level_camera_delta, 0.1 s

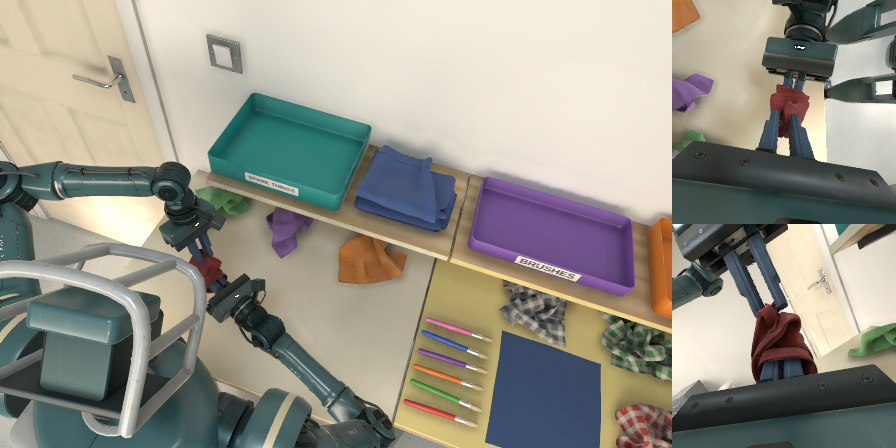R -240 951 571, -76 -19 62, 58 25 78, 4. L -231 896 576, 16 98 -14, -64 -1 -77, 15. Base. Camera 1167, 5 80 60, 100 -7 0

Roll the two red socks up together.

R500500500500500500496 L501500501500500499501 B500500500
